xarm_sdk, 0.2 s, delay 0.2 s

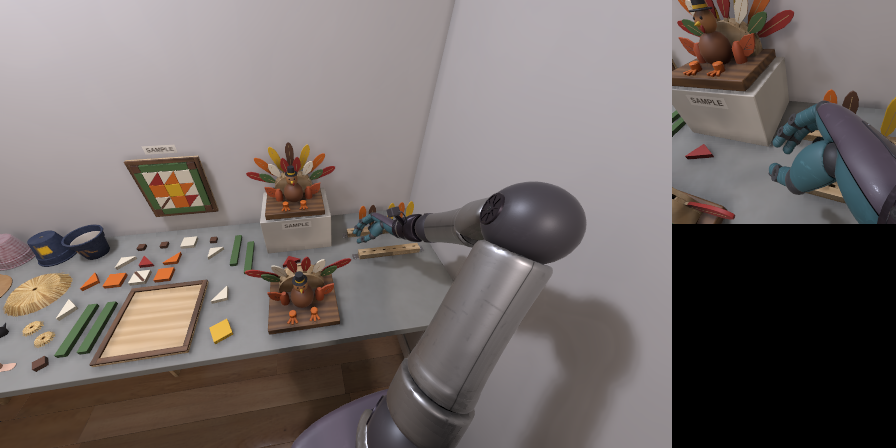R 558 -147 130, 21 67 -71, 97 -20 10, 19, tips 15 30 125, 24 63 125, 6 63 125, -10 40 66, -21 39 60. Base. Head -20 40. Camera 22 124 681, 72 -26 -64, -34 -94 0
arm.set_servo_cartesian([558.4, -147.1, 129.7, 171.8, -43.8, 84.0])
arm.set_gripper_position(164)
arm.move_thumb(14.8, 29.9, 124.5)
arm.move_index(24.0, 63.4, 125.3)
arm.move_middle(5.9, 63.4, 125.5)
arm.move_ring(-9.8, 40.3, 65.8)
arm.move_little(-21.4, 38.7, 59.6)
base.move(0.0, 0.0, 0.0)
head.move(-19.6, 39.9)

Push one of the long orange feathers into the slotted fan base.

arm.set_servo_cartesian([619.1, -181.4, 151.2, 174.3, -23.8, 81.3])
arm.move_thumb(14.9, 30.5, 124.5)
arm.move_index(24.0, 63.5, 125.3)
arm.move_middle(5.9, 63.5, 125.5)
arm.move_ring(-9.9, 40.3, 65.9)
arm.move_little(-21.2, 38.7, 59.7)
head.move(-19.4, 40.0)
